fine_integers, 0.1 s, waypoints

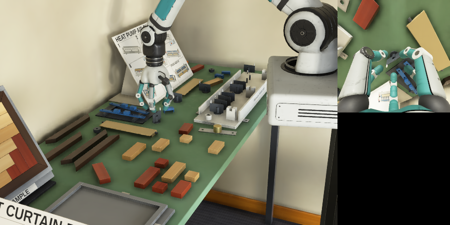R 540 -249 67, -1 0 -100, 93 -36 -1, 54, tips 0 -35 147, 33 -11 147, 21 28 147, -21 29 146, -33 -11 147. Base. Camera 191 1220 688, 19 -90 -40, -98 -19 -3
53969,-24914,6714,-25831,-17780,34,5438,0,-3495,14679,3302,-1076,14671,2093,2850,14653,-2071,2855,14642,-3344,-1131,14653,0,0,0

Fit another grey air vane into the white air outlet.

53969,-24914,6806,-25994,-17610,-4,5378,0,-3504,14678,3317,-1070,14695,2103,2853,14647,-2081,2859,14637,-3387,-1106,14649,1,0,-1
